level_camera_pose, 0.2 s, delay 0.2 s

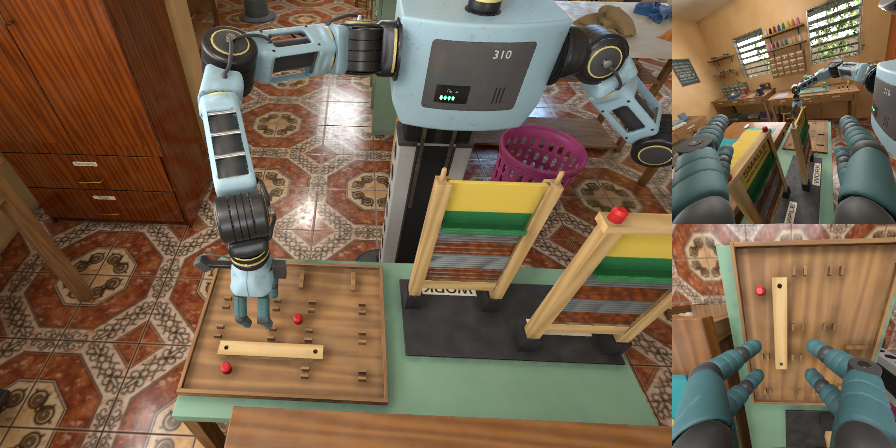R -130 612 378, -1 100 -3, 5 3 100, 46, tips 18 -31 131, 19 31 131, -19 31 131, -19 -31 131. L 597 261 549, -95 7 -31, -29 22 93, 112, tips 19 66 131, 19 -66 131, -19 -66 131, -19 66 131. Base. Camera 1556, 1 73 69, 100 -1 0
R468653344499600497505503600046t500500500i500500500m500500500r500500500 L649565387405507469471522593112t500500500i500500500m500500500r500500500 B500500500

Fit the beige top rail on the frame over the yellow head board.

R458674342500600499505501600046t500499500
